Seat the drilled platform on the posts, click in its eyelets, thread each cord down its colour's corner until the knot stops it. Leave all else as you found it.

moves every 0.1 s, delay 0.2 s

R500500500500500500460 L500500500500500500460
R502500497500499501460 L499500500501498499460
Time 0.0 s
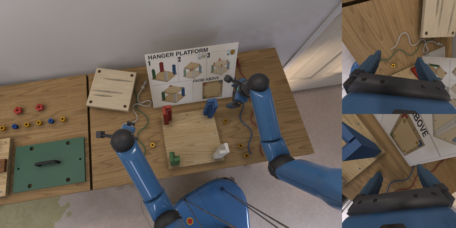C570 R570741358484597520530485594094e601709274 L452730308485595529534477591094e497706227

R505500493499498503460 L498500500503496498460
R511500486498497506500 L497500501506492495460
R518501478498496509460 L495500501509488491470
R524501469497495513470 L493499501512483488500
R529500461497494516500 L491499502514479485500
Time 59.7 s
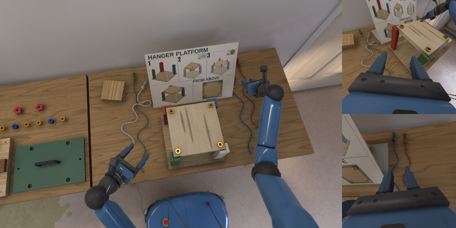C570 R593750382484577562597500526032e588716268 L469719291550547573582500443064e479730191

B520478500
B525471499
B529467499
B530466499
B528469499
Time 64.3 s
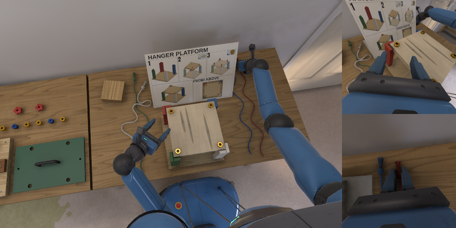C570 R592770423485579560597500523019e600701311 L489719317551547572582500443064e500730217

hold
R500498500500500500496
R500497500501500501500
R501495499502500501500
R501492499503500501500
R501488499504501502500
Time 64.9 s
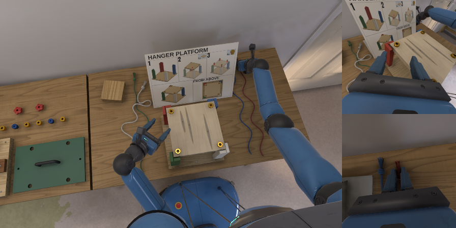C570 R592769423485578560597501523015e600702310 L489719317551547572582500443064e500730217

R502485498505501503500
R503481496505500504500
R503477494505500505500
R504471492506500505500
R504465489507500506500
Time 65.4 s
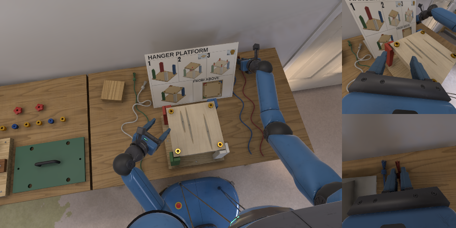C570 R593764422483573566597503523014e601709303 L489719317551547572582500443064e500730217

R505459485507499507500
R505453482507498507500
R505447478508497507500
R505442473509496508500
R505439470509495507500
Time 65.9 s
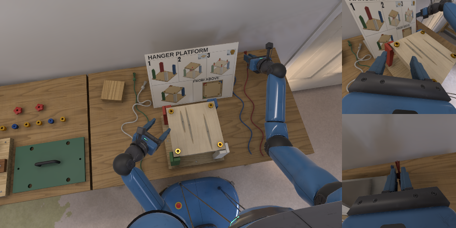C570 R596741414474561575596512525014e604717292 L489719317551547572582500442064e500730217

R504436468509494506500
R504435467509493504500
R503434466510492503500
R501435466511491502500
R500436467511491500500
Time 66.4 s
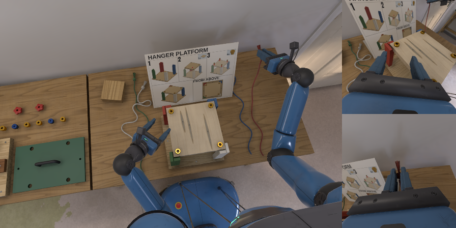C570 R598707397460544581592517536014e608722282 L489719317551547572582500442064e500730217

R499435468512492499500
R498436469513492498500
R496436470514492497500
R495436471515492496500
R494437472516492495500
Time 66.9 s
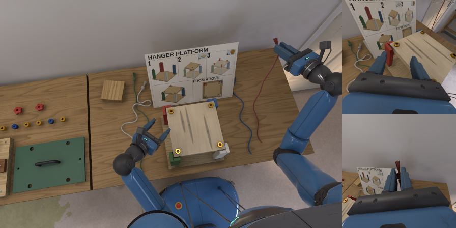C570 R598671378448526582585506552014e613720285 L489719317551547572582500443064e500730217

R492437473517492495500
R490437474517492496500
R488438474517492496500
R487439474517491495500
R484440474516491495500
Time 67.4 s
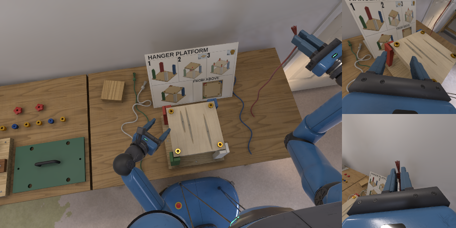C570 R594636363438507578576481562014e622710298 L489719317551547572582500443064e500730217

R480445474515492495500
R477450474514493495500
R474456475513494495500
R471461476512494495500
R469465477511494495500
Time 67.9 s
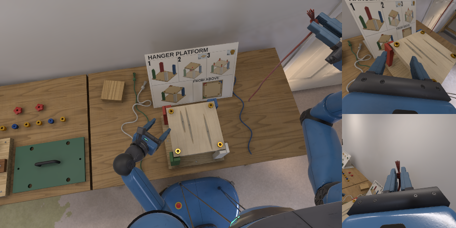C570 R584605348427492567563455563014e630689314 L490719317551547572582500443064e500730217

R468469479509495496500
R466473482508496498500
R465476484507497499500
R464479487504498501500
R463483488502498503500
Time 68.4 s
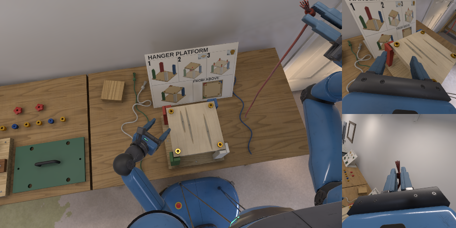C570 R568588337420487558553439559014e620670327 L489719317551547572582500443064e500730217

R463487490500498505500
R463489492499499506500
R462492493496499507500
R462495494494499507500
R463497495493499506500
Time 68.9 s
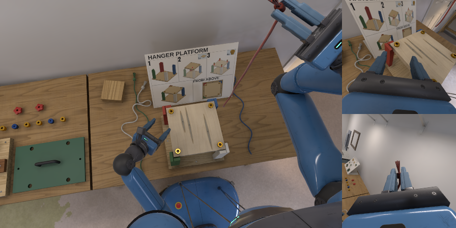C570 R546577330418479554554439558014e590662331 L489719317551547572582500443064e500730217

R465498495492499505500
R468499495492499505500
R470501496493500504500
R474502496493500503500
R477502497493500503500
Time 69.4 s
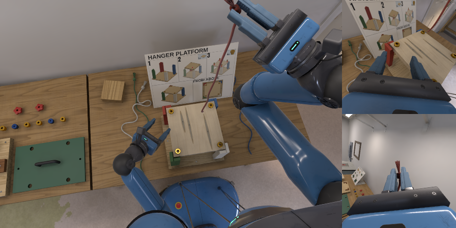C570 R525576328420478555559455567014e559663322 L489719317551547572582500443064e500730217

R480502498494501502500
R483502498496501501500
R487501498497501501500
R490501499497500501500
R495505499498500500500
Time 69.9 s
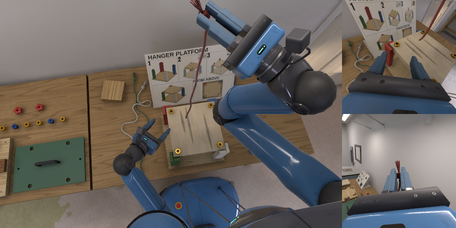C570 R513577327421481558561465571014e544664311 L489719317551547572582500443064e500730217

R498509500
R499514500
R499516500499500500500
R499513500
R499509499
